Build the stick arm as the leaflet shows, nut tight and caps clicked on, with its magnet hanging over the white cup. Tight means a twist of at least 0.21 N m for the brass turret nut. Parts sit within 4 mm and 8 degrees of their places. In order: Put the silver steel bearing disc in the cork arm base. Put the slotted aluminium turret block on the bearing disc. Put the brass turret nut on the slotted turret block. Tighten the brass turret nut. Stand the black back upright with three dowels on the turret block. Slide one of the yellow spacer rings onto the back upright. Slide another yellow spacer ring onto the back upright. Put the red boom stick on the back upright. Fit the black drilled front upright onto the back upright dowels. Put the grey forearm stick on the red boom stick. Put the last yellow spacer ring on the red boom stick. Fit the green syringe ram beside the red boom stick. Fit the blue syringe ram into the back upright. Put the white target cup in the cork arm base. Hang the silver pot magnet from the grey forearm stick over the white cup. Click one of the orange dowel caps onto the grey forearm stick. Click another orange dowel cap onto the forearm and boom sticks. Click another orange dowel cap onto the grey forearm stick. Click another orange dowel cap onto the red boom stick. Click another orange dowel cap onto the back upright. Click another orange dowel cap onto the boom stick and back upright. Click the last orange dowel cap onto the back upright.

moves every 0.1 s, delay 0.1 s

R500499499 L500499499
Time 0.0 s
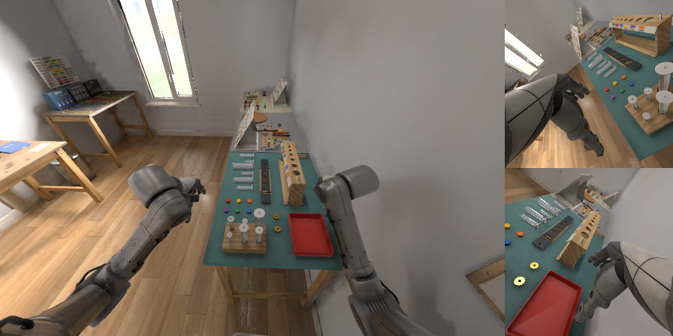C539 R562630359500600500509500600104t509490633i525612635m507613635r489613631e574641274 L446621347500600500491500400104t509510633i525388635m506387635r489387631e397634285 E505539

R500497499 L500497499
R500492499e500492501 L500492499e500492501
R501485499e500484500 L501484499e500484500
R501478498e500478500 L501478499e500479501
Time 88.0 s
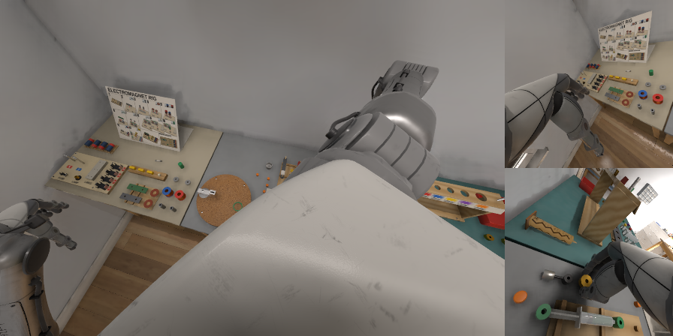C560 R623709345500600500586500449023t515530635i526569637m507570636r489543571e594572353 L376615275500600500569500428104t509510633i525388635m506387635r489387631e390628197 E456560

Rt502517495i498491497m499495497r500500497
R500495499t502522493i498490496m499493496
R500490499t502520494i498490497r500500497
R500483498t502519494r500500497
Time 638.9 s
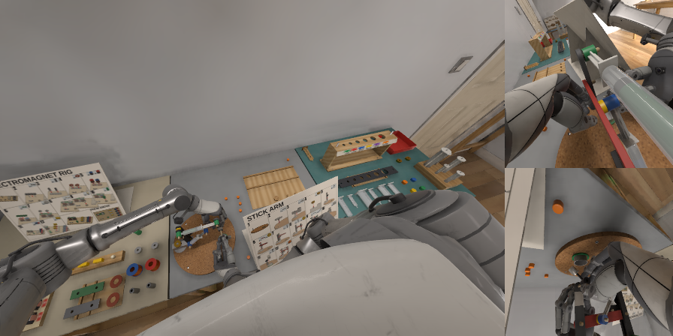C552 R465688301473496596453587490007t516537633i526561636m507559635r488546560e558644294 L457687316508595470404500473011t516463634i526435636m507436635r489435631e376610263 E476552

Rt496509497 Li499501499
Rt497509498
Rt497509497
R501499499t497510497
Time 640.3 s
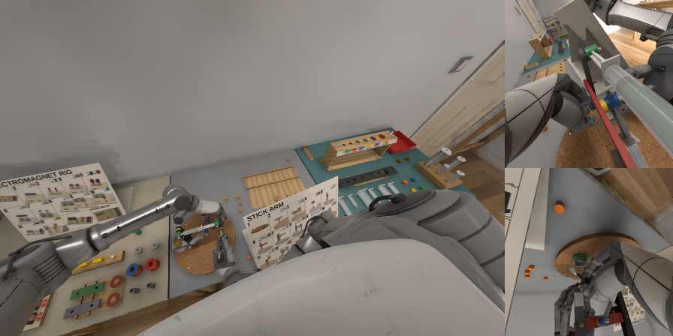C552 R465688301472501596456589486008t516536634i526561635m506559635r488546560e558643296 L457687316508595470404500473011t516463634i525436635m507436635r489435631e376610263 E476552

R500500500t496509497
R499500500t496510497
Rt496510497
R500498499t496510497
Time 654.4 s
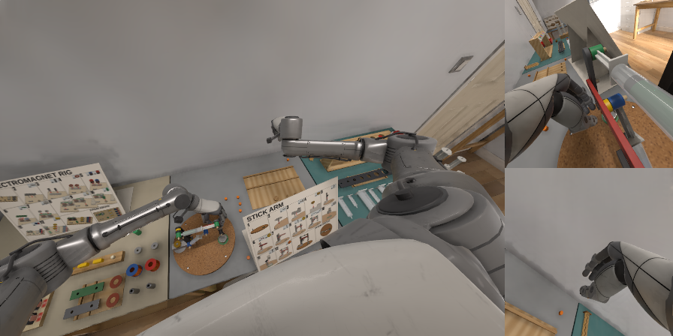C552 R530645413517595525476479595020t516533635i525568635m507569636r489543572e604590331 L457687316508595470404500473011t516463634i525436635m507436635r489435631e376610263 E476552

R517528510497519503500e484519502
R517529509498519502500e483517502
R517528510498519502500
R516529509498518503500
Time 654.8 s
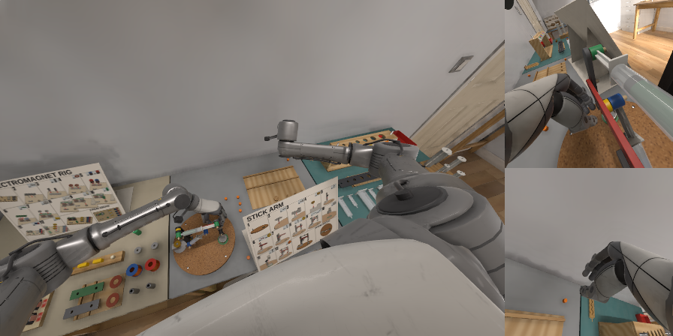C552 R538659418518597514509484598020t516533635i525568635m507569636r489543572e597599331 L457687316508595470404500473011t516463634i525436635m507436635r489435631e376610263 E476552

R516529509498518503500
R516529509498519504500
R516529508498519504500
R516529508498518504500
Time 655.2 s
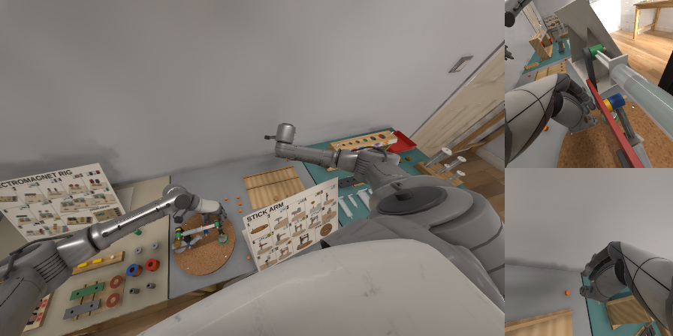C552 R545672422515599505536490593020t516533635i525568635m507569636r489543572e589607331 L457687316508595470404500473011t516463634i525436635m507436635r489435631e376610263 E476552

R515529508499518505500
R515530507499518505500e475511504
R514530507500518506500
R513530506500518506500
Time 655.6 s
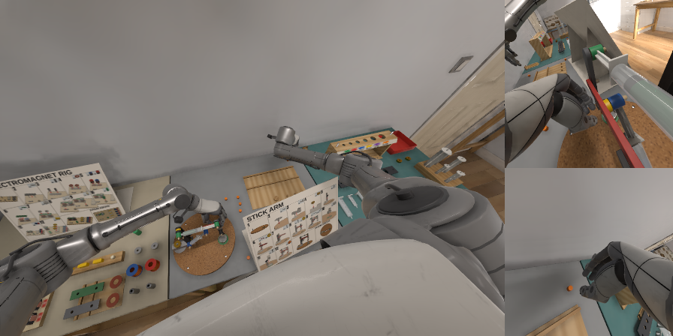C552 R551684426508600500558495582020t516533635i525568635m507569636r489543572e582611332 L457687316508595470404500473011t516463634i525436635m507436635r489435631e376610263 E476552

R509530504500514506500
R504530501501509504500
R501522499
R500510498501501500500
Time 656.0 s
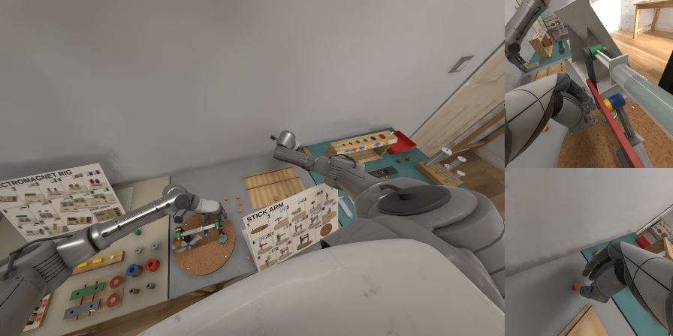C552 R555698427500600499572500570020t516533635i525568635m507569636r489543572e570616332 L457687316508595470404500473011t516463634i525436635m507436635r489435631e376610263 E476552

hold
hold
hold
hold
hold
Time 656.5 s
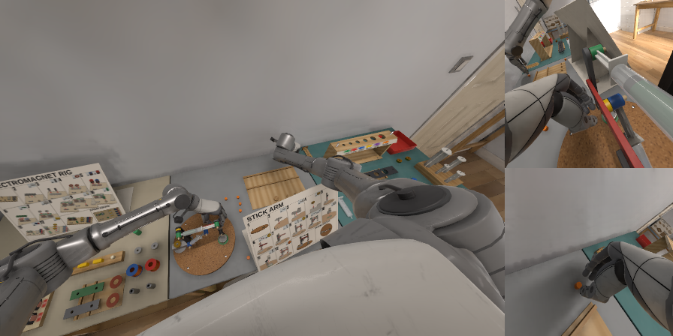C552 R555699427500600500572500570020t516533635i525568635m507569636r489543572e569616332 L457687316508595470404500473011t516463634i525436635m507436635r489435631e376610263 E476552

hold
R499497499
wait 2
R500498498
hold
R500499498
R498505498
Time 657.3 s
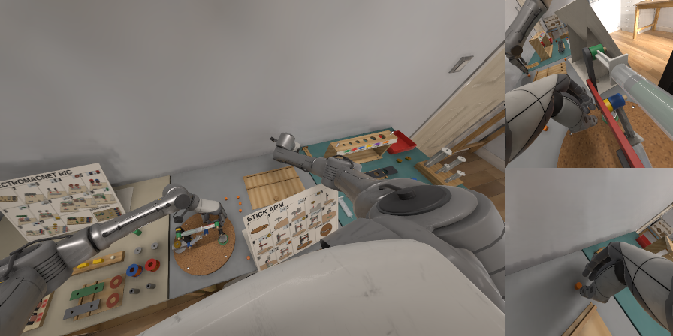C552 R555699428500600500572500570020t516533635i525568635m507569636r489543572e569616332 L457687316508595470404500473011t516463634i525436635m507436635r489435631e376610263 E476552

R497511498501500500500
R497512499
R498509498
R499507498
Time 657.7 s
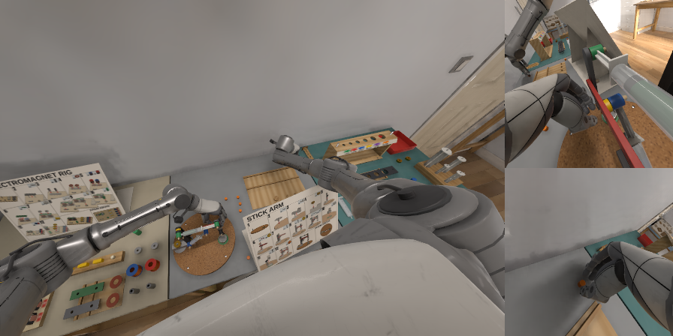C552 R554703428500600500572500570020t516533635i525568635m507569636r489543572e565617332 L457687316508595470404500473011t516463634i525436635m507436635r489435631e376610263 E476552

R500506498
hold
R500500499
Rt500503500i500499501m500497500
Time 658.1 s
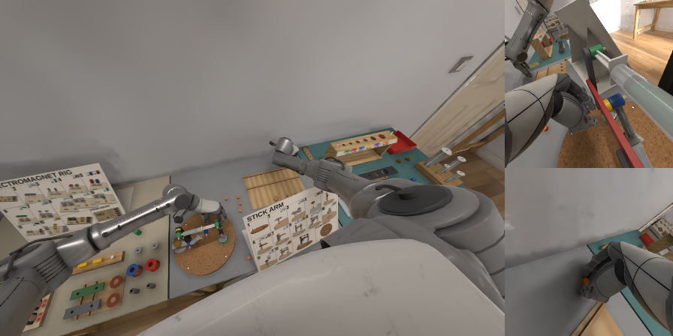C552 R554706428500600500572500570020t516533635i525568635m507569636r489543572e563618332 L457687316508595470404500473011t516463634i525436635m507436635r489435631e376610263 E476552

Rt501506500i500496501m500494500
Ri500495500
R500500498t501507499i500493499m500494499
Rt501507499i500493499m500494499
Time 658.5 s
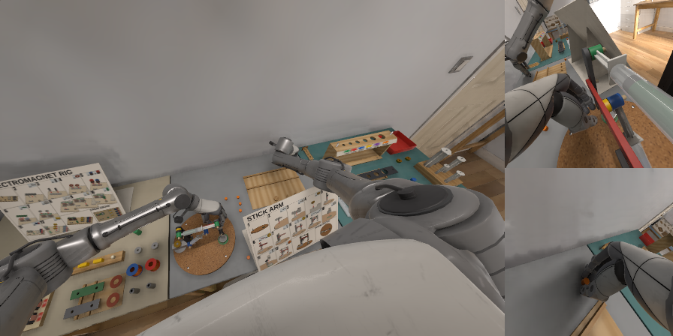C552 R554706428500600500572500570012t516535635i525564636m507563636r489543572e563618333 L457687317508595470404500473011t516463634i525436635m507436635r489435631e376610263 E476552

Rt501507500m500494500
Rt500504499i500499500m500499500
R501500499500500500500t501508497i499499499m500499498r500500498
Rt501512495i499496498m500497497r500500497
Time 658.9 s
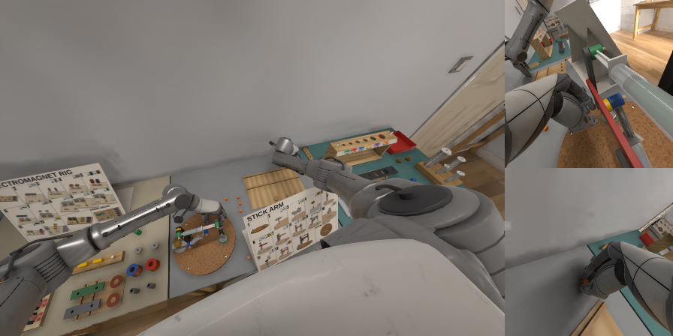C552 R554706428500600500572500570008t516536636i526561636m507560636r489543572e563618333 L457687316508595470404500473011t516463634i525436635m507436635r489435631e376610263 E476552

Rt501512496r500500497
R500499498t501511497i499494498m500495498r500500497
R500498498t501510497r500500497
R500497498t501510497r500500497
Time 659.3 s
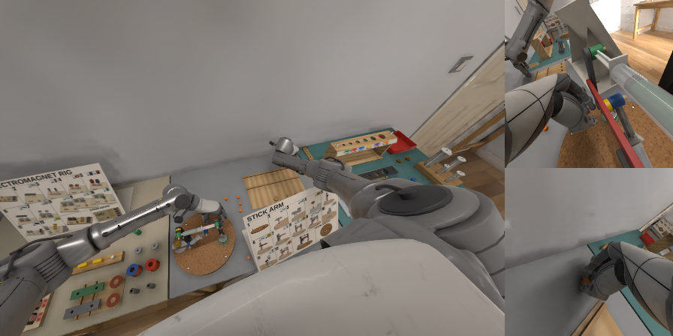C552 R554706428500600500572500570007t517539634i526561635m507561635r489543568e563618332 L457687316508595470404500473011t516463634i525436635m507436635r489435631e376610263 E476552

R500495498
R500491498t501510497r500501497
R502483499
R502478499e514492504
